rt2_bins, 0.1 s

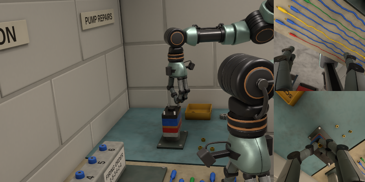R 447 -470 153, 0 0 -100, -40 92 0, 0, tips 0 -11 145, 12 7 146, -12 5 146. L 545 237 162, 0 0 -100, 0 -100 0, 126, tips 0 75 145, 12 -74 147, -12 -74 147. Base. Camera 789 687 521, -15 -95 -26, -98 18 -8

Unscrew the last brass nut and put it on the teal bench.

0 124 132 129 128 128 119 255 128 128 128 128 128 128 128 128 128 128 128 128 128 128 128 0 128 128 128 128 128 128 128 128 128 128 128 128
